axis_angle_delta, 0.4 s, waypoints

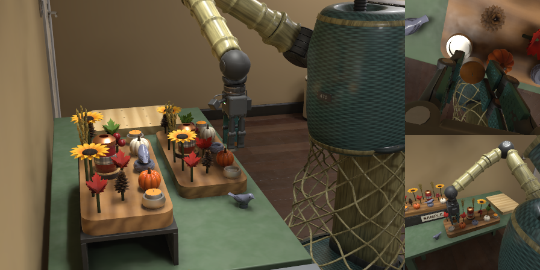R 608 -1 146, -1 -1 -100, -40 -91 1, 35. Camera 1636 1154 746, -58 -73 -35, -79 62 0

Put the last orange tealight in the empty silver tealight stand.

position: 2.7 2.3 -3.4; rotation: 0.40 -0.34 -0.85 0.9; gripper: 3.2
